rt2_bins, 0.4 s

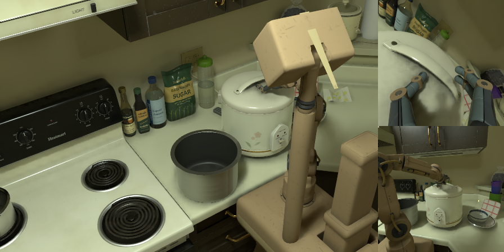R 413 -118 304, 93 1 -38, 27 -70 66, 49, tips 0 -33 123, 10 31 123, -10 31 123. Camera -679 805 1133, 71 -38 -59, -52 -85 -7

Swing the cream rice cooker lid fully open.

0 149 128 140 128 143 128 136 128 128 128 128 128 128 128 128 128
